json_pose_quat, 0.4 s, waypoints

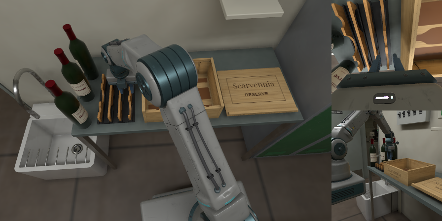R 613 216 114, 0 0 -100, -13 -99 0, 34. Base. Camera 108 137 824, 47 -8 -88, -19 -98 -1
{"arm": {"position": [0.613, 0.216, 0.114], "rotation": [0.000, 0.998, -0.067, 0.000], "gripper": 0.034}, "base": [0.000, 0.000, 0.000]}

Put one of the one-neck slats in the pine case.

{"arm": {"position": [0.613, 0.217, 0.046], "rotation": [0.001, 0.998, -0.067, 0.000]}}
